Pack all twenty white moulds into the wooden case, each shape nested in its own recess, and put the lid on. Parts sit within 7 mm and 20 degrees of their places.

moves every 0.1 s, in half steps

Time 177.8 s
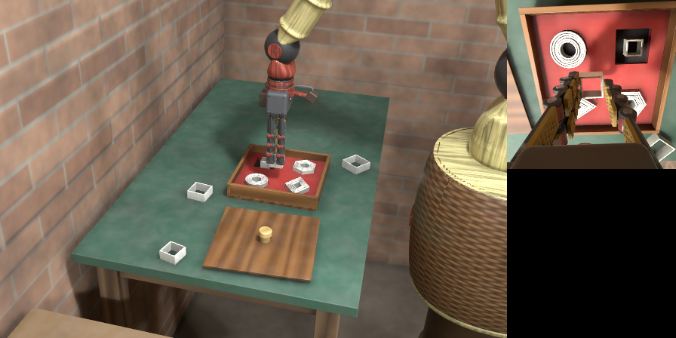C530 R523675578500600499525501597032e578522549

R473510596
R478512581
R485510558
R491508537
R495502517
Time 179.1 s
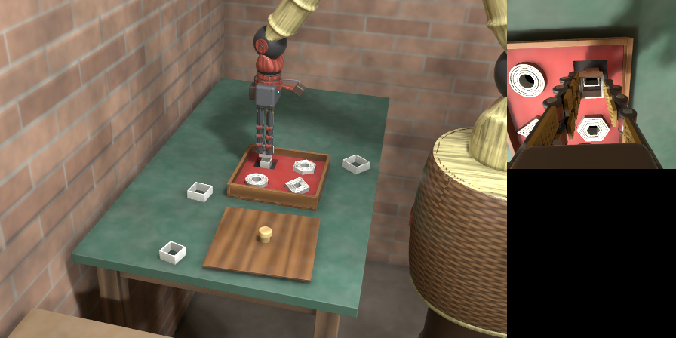C530 R516679598500600500525500597032e574530560

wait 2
R502500501
R502504501500502500500
R502506499
R502506499
R502506499
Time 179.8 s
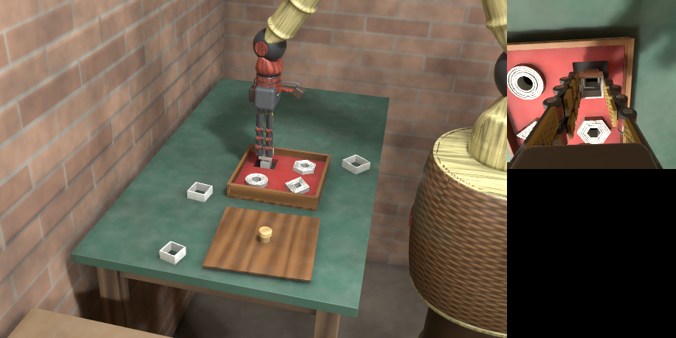C530 R516680598500600500526500596032e573531561

R502508499
R501508498
R500508500
R502506501
R502506499
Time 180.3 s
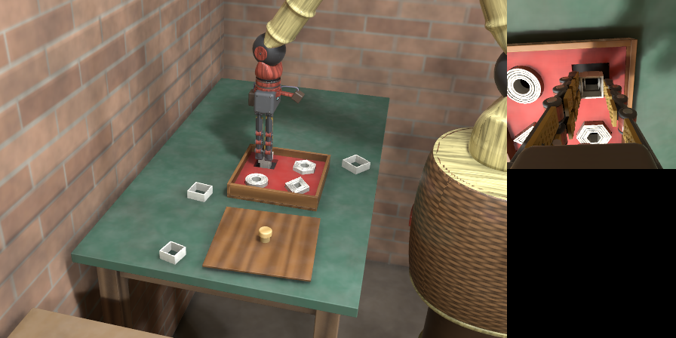C530 R516684598500600500526500597032e572533561

R502506499
R502508499
R501508498
R500506500
R502506501
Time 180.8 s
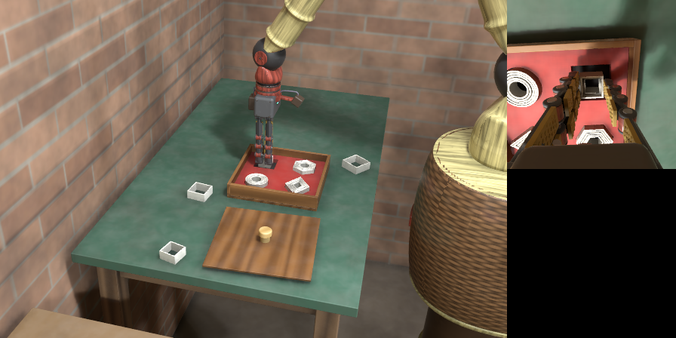C530 R516686598500600500526500597032e571535562

R502508499
R502506499
hold
R502496499
hold
hold
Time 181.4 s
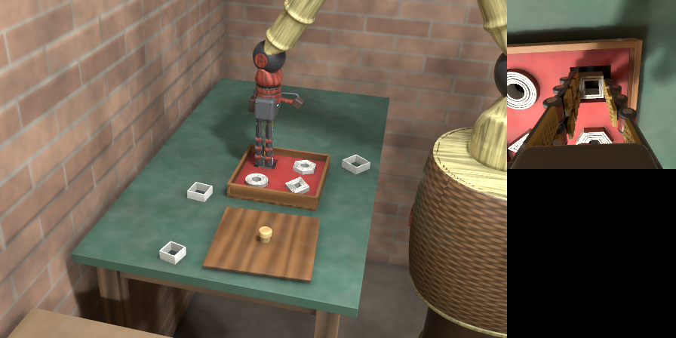C530 R516688598500600500526500597032e571536562

hold
hold
hold
R502498499500500500510
R502498499500500500506
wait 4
R500494500
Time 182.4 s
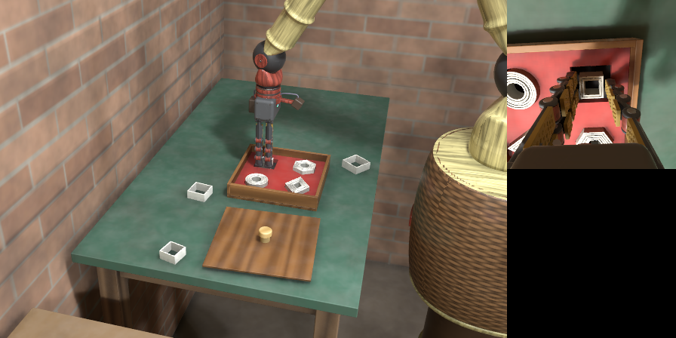C530 R516688598500600500526500597038e571536562

R500482500
R499468496500500500515
R492454479500502500500
R478448456500506500500
R463462428500506500500
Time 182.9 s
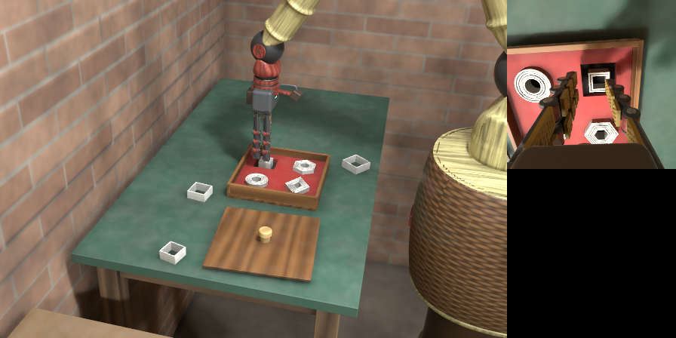C530 R514680593500600500528500596038e572530558

R454484411500506500500
R452496404500508500500
R449498405500508500500
R451496406499506502500
R451496406498506501500
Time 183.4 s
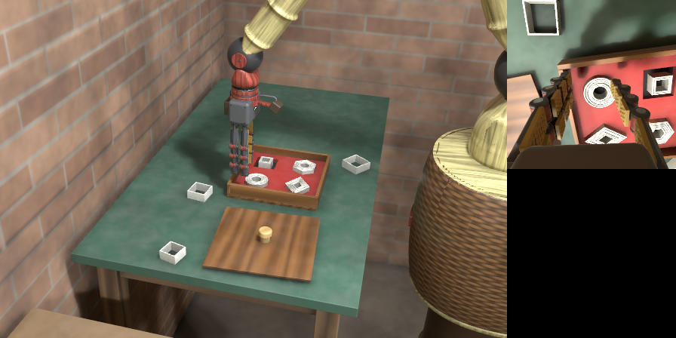C530 R500678568500600501534499594054e566530544

R453496406498508501500
R453498406498508501500
R451498406499506502500
R450496408499506502500
R450496408498506501500
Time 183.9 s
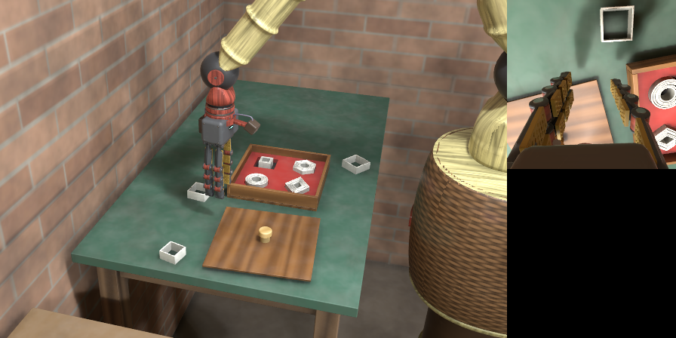C530 R487678542500600501540499591054e559533530

R450496408498508501500
R451498406498508501500
R451498406498506501500
R452502408499506502500
R454506411500508500500
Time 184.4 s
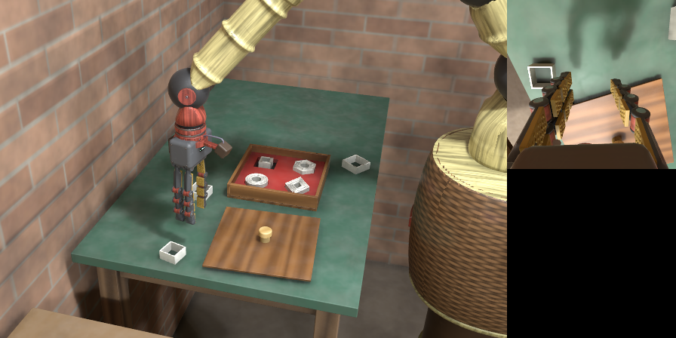C530 R473679517500600501546499589054e552539517

R459508421498506501500
R467512436498504501500
R478510456
R488506471499502502500
R495500488
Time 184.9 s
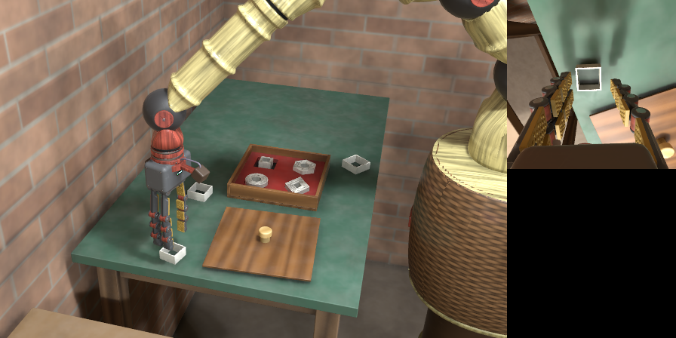C530 R464682501501600501550499587054e547546508

hold
hold
hold
hold
hold
R503496503
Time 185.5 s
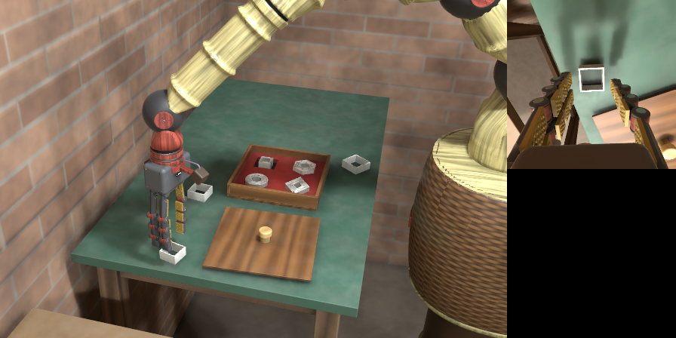C530 R464682500500600500550500587054e547547508

hold
hold
hold
R502502501
R502512499
R504524499
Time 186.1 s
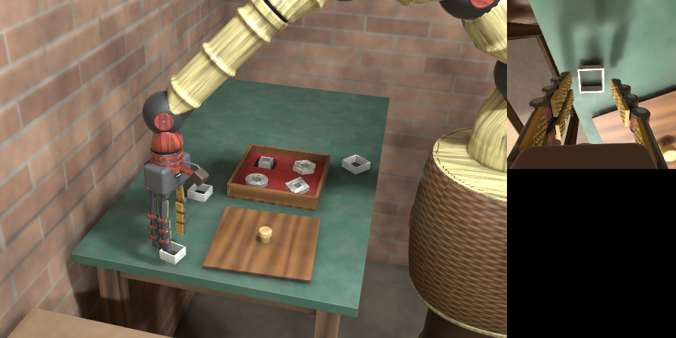C530 R464683501500600500550500587053e546548508

R504528501
R502524501
R502516501
hold
hold
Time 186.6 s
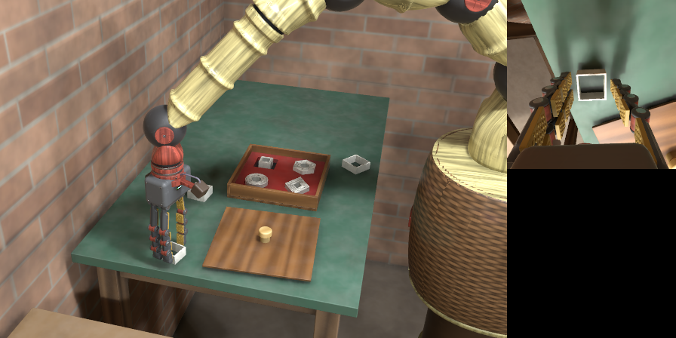C530 R464690500500600500550500587054e544552508

R504496501500500500481
hold
hold
hold
hold
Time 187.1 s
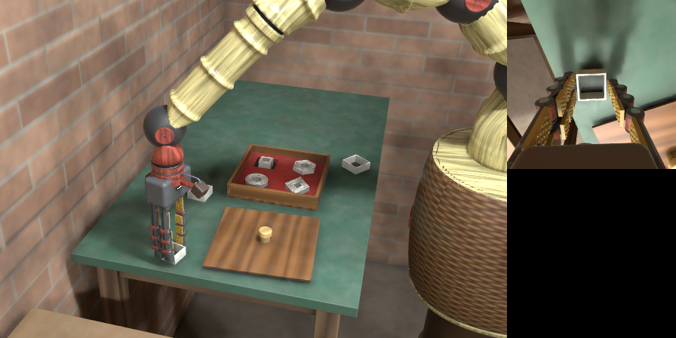C530 R464690500500600500550500587041e544552508

hold
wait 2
R502492501500500500492
R502480501
R503464503
R509440513499498502500
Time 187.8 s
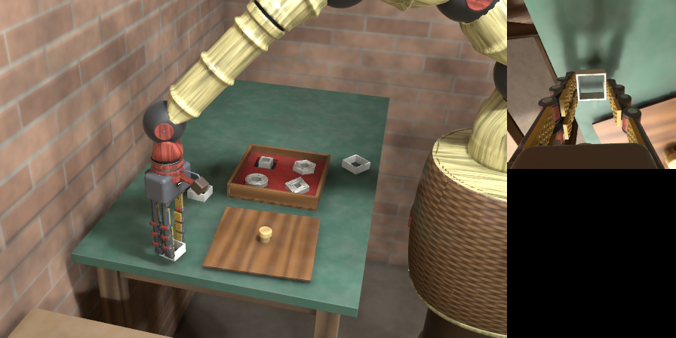C530 R464687501500600500550500587040e545549508

R517428528500496500500
R531440555498494499500
R548466583499494498500
R555486596501494498500
R554494598500492500500
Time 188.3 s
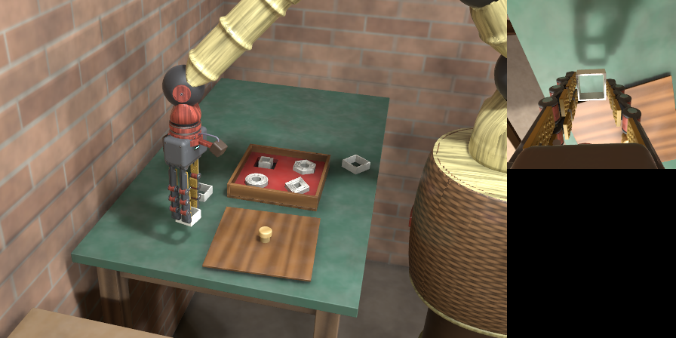C530 R473675517500600500546501589039e553536517

R557498596501492498500
R556496598502492499500
R556496598502492499500
R556496598500492500500
R554496598500494500500
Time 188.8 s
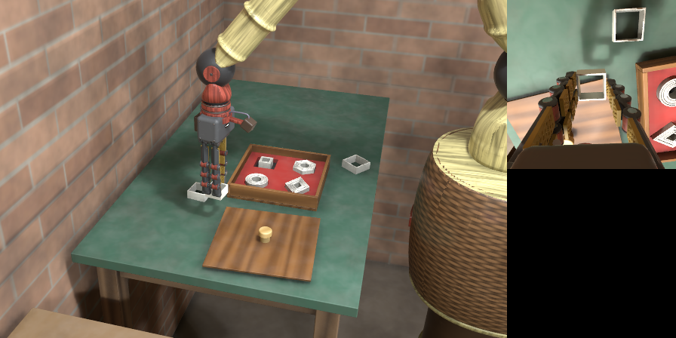C530 R487675543500600499539501592039e561531531

R554496598502494499500
R557498596502492499500
R554496598502492501500
R556496598500492500500
R556498598501492498500
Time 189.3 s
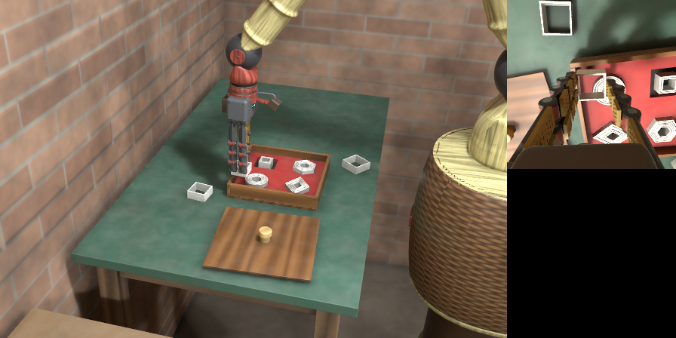C530 R500675567499600499533501594039e568528545

R554502598502494499500
R553506595502494499500
R550508584502494499500
R541510571502494501500
R529510550502496501500
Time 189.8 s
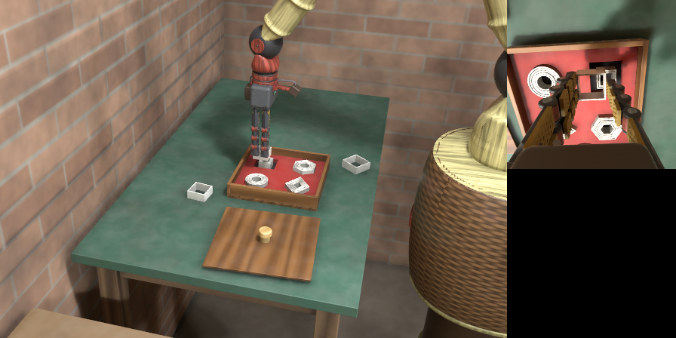C530 R514677594500600499526501596039e574529558

R518506530
R509502513
hold
hold
hold
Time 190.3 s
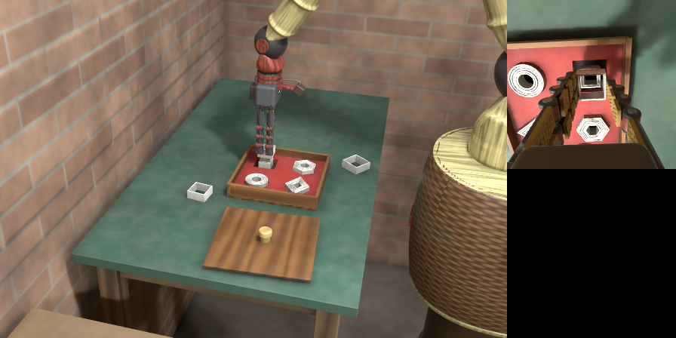C530 R516679598500600500526500597039e574530560

hold
hold
R501496498
R501496496
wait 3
R502500501
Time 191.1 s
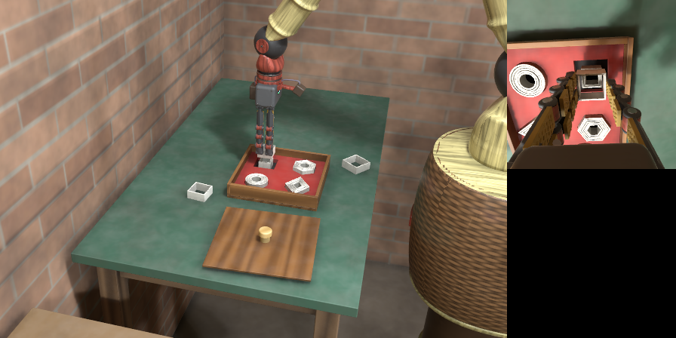C530 R516679598500600500526500597039e574530560

R502504501
R502506499
R501508498
R501508498
R502506501
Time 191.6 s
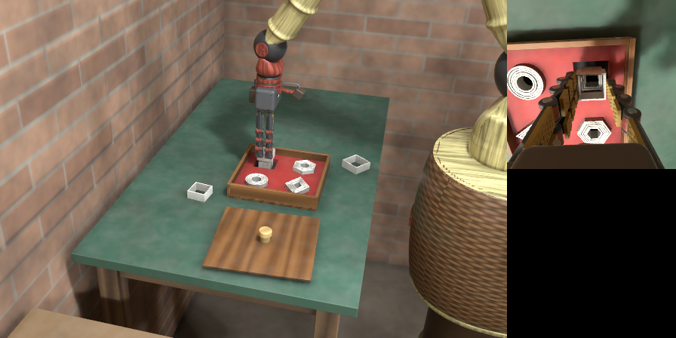C530 R516681598500600500526500597039e573531561

R502506501
R502506499
R502508499
R502508499
R502508499
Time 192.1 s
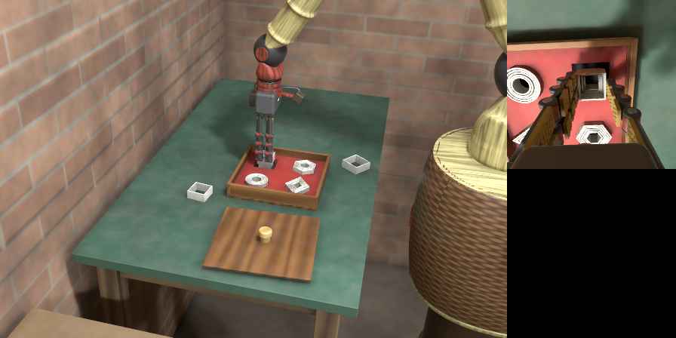C530 R516684598500600500526500597039e572533561

R502506499
R502506499
R502508499
R501508498
R500506500
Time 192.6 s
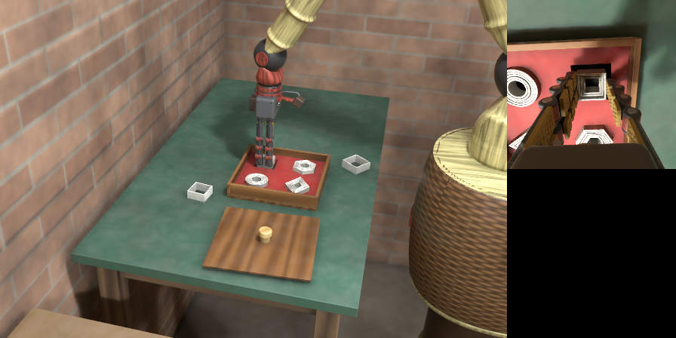C530 R516687598500600500526500597039e571535562

R502504501
hold
R502498499
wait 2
R501496498500500500510
R501496498500500500506
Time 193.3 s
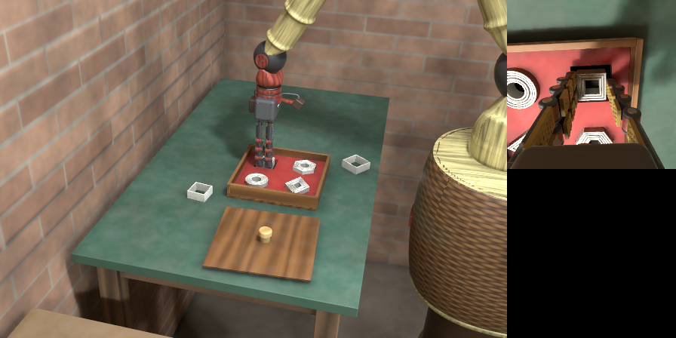C530 R516688598500600500526500597039e571536562

hold
hold
hold
hold
hold
hold
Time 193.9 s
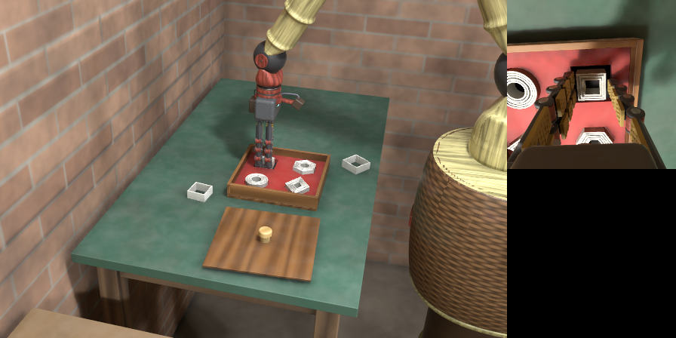C530 R516688598500600500526500597045e571536562

R502490501
R502476501
R490460491500502500515
R471448472500504500500
R447454453500506500500
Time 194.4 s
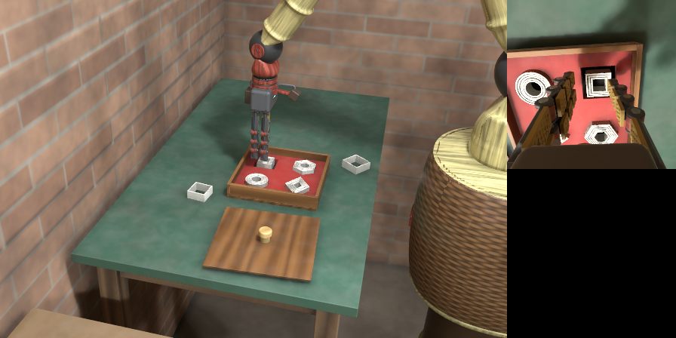C530 R513681595500600500527500596045e572532559

R427474436500506500500
R417492429500506500500
R413498428500508500500
R415500428500508500500
R419502430498508501500
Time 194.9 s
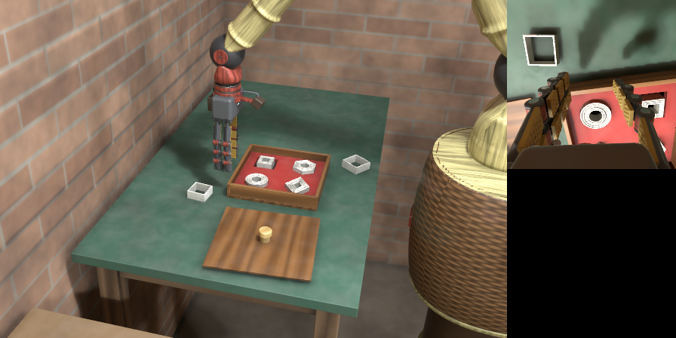C530 R491678577501600501534499594060e561535548

R423506435498506501500
R433512444499506502500
R448512457
R467510471499502502500
R484504485
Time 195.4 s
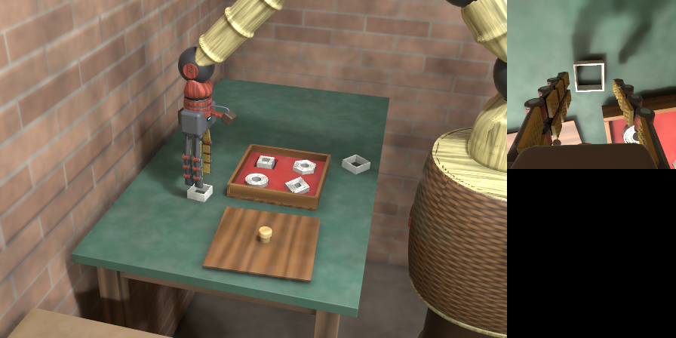C530 R474682563501600501538499592060e552543541

hold
hold
hold
hold
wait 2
R503498503
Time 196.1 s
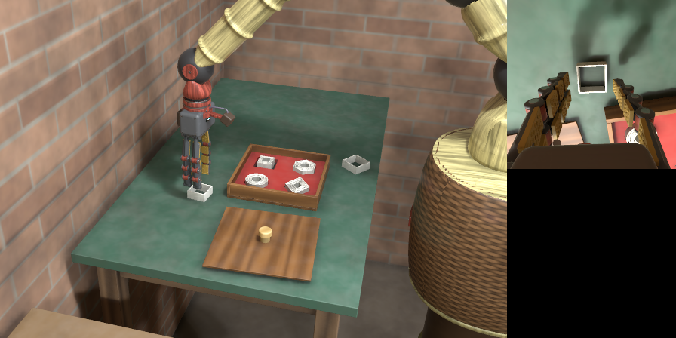C530 R474682562500600500538500592060e552544541

hold
hold
hold
R502504501
R502512501
R502524501
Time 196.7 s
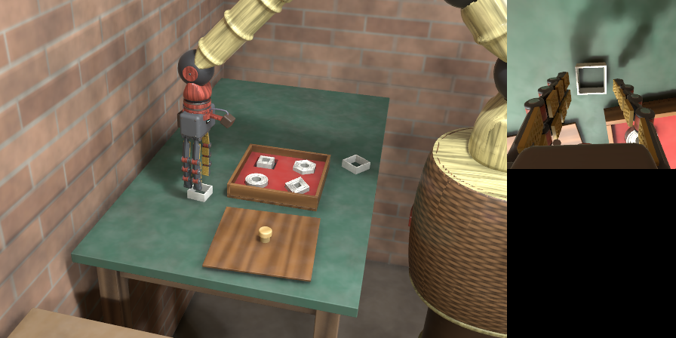C530 R474683563500600500538500592060e551545541

R502528501
R504524501
R502514501
R504506501
hold
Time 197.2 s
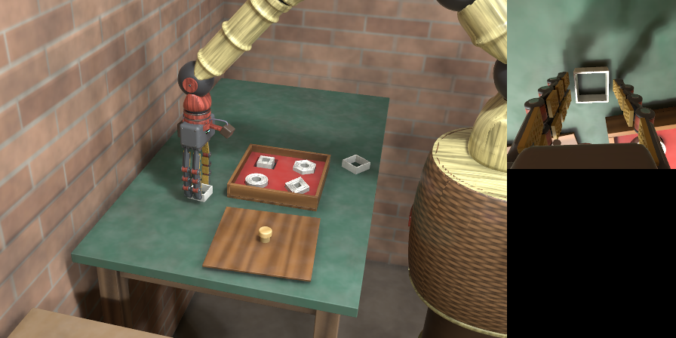C530 R474690563500600500538500592060e549549542

hold
R502496501499502502481
hold
R504496501500500500500
hold
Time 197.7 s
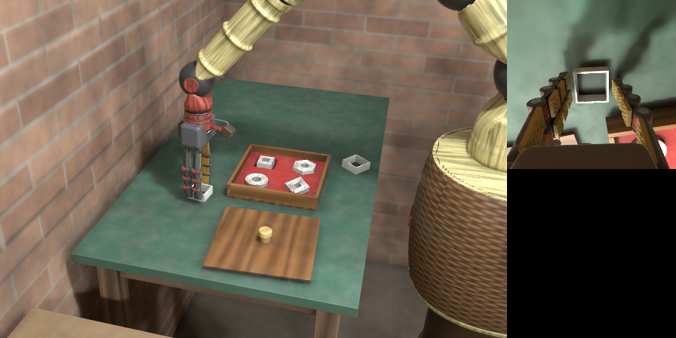C530 R474690563500600500539500592057e549549542

hold
hold
R502494501
R502484501500500500492
R502470501
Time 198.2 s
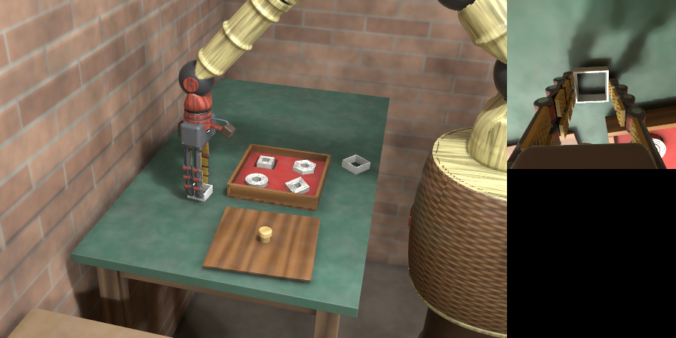C530 R474689563500600500539500592046e550548542

R507446504500498500500
R517432513
R540438533500496500500
R565458553498494499500
R579478563498492499500
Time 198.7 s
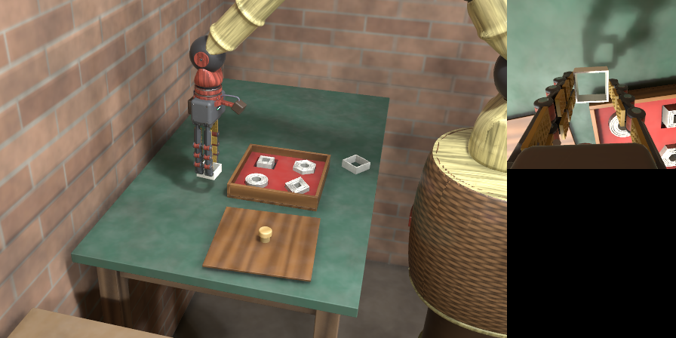C530 R480677567500600500536500593046e558537544

R580492566501492498500
R581500564501494498500
R579500563501494498500
R581502564501492498500
R579504563500492500500
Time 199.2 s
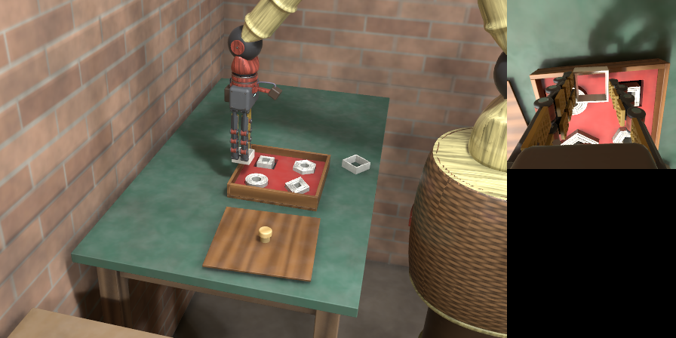C530 R503676587500600500529500596046e569531554

R569508554500494500500
R556510544
R539508530502498499500
R526506518
R512502508
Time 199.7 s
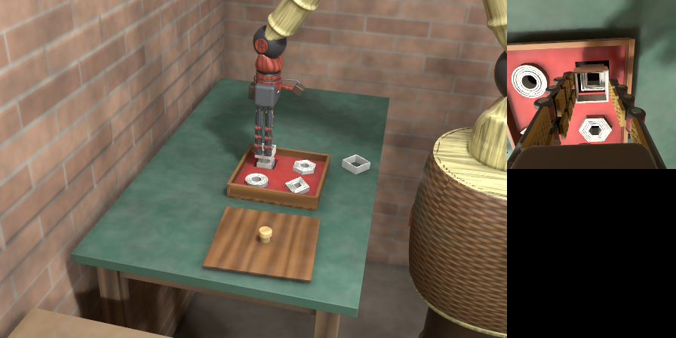C530 R516679598500600500526500597046e574530560

R504498501
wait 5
R501496498
hold
hold
hold
R502500499
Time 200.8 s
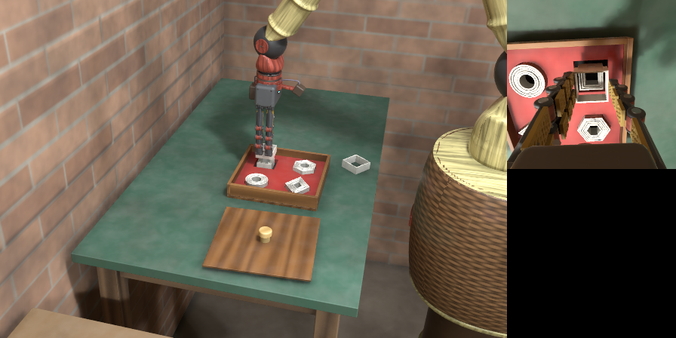C530 R516679598500600500526500597046e574530560

R503504497
R501506496
R501506498
R502506501
R502506501
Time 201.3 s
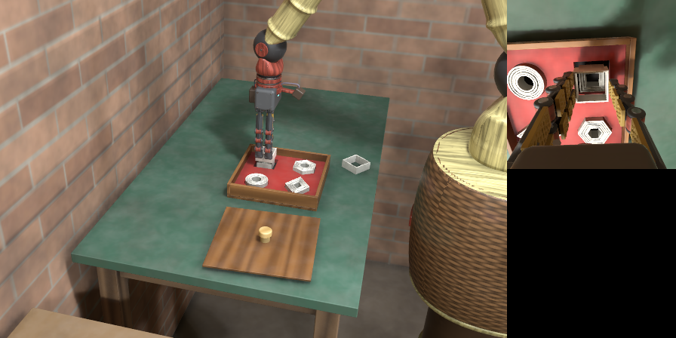C530 R516681597500600500526500597046e573531561

R502506499
R502506499
R502508501
R502508501500498500500
R502508499
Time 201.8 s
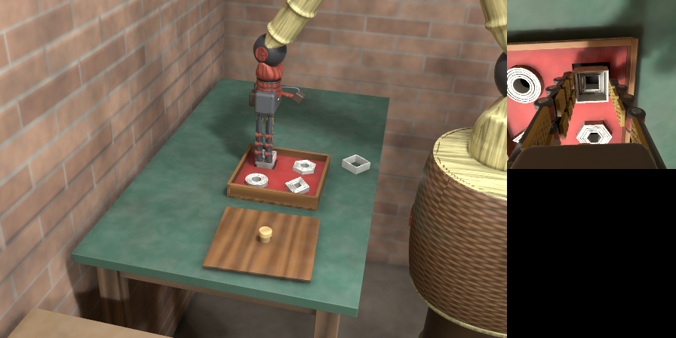C530 R516684598500600500526500597046e572533561

R502506499
R502506499
R502506501
R502508501
R502506499
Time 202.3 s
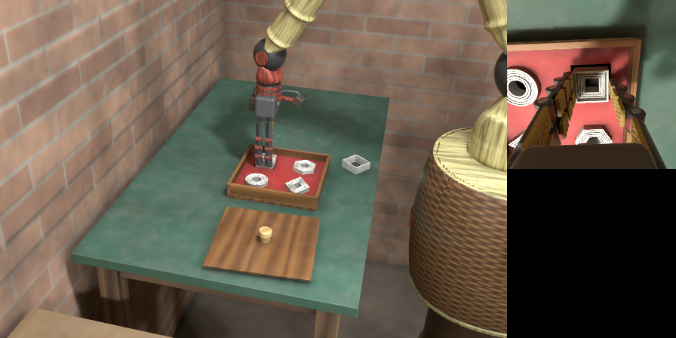C530 R516687598500600500525500597046e571535562

R502504499
hold
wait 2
R502498499500500500510
R502498499500500500506
hold
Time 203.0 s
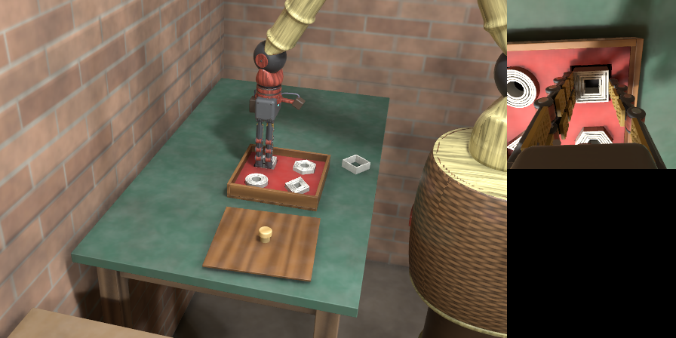C530 R516688598500600500525500597047e571536562

hold
hold
hold
R501488498
R500476500
R515462500500506500515
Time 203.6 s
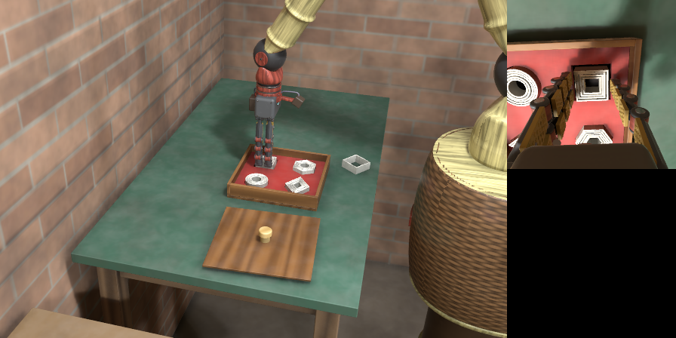C530 R516687598500600500525500597052e572534562

R539450501500516500500
R566454503500524500500
R589474504500530500500
R605492504500532500500
R607496507500532500500
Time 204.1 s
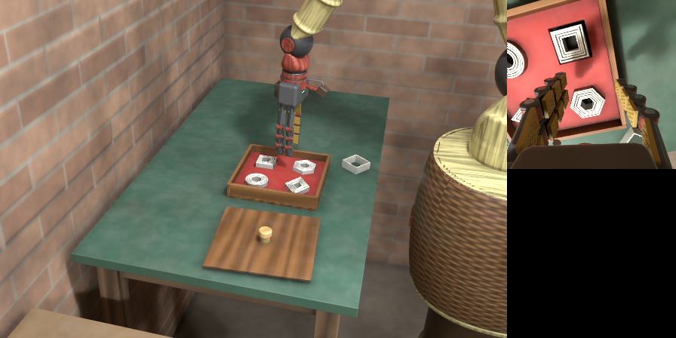C530 R532678598500600500543500590067e584524561

R607498507498532499500
R607498505499532498500
R608500503501530498500
R605504504501530498500
R599510503501530498500
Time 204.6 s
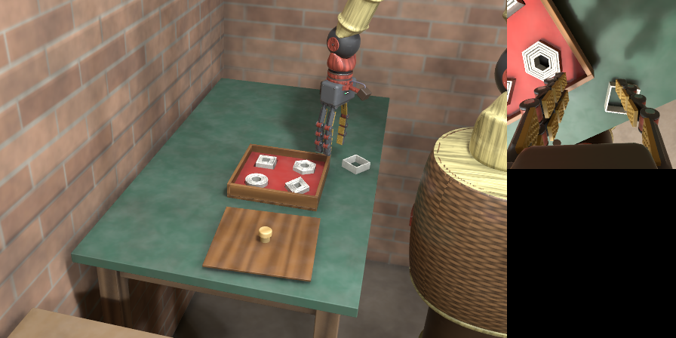C530 R563679601499600500570501572067e599518563

R585512503501526498500
R564512503501518498500
R541510502501510498500
R523506501501506498500
R509500498
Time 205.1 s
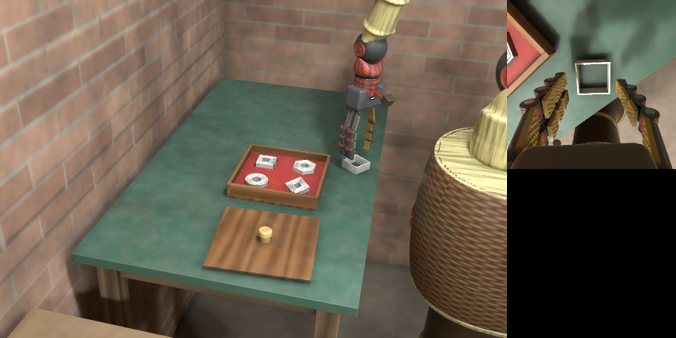C530 R578682602499600500580501560067e605518566

hold
hold
R502504499
R502514501
R502524501
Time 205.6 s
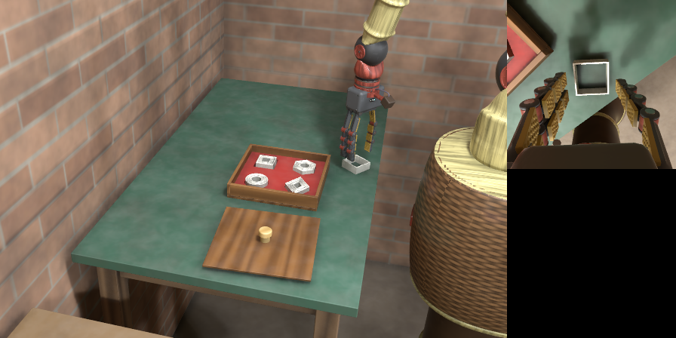C530 R579684602500600500580500560067e604519567

R500530500
R501526498
R501516498
hold
R503498497
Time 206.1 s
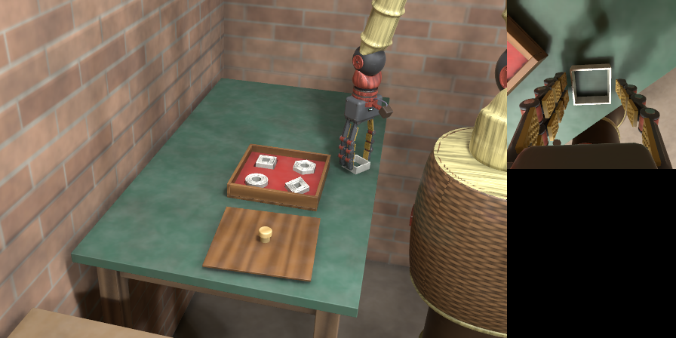C530 R579690602500600500580500560067e602524571

R502496499500500500481
R501498498
hold
hold
hold
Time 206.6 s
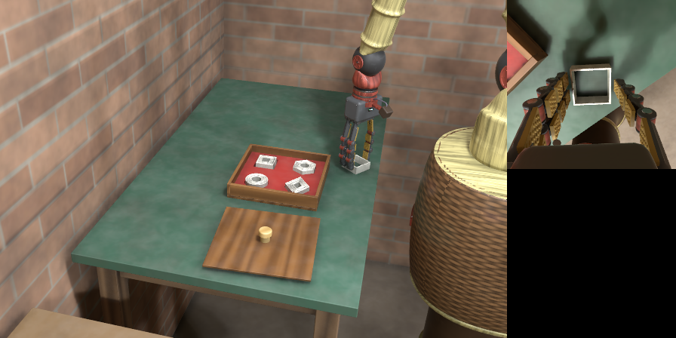C530 R579690602500600500580500560063e602524571

hold
hold
hold
R501494498500500500492
R501482498
R499466498500498500500
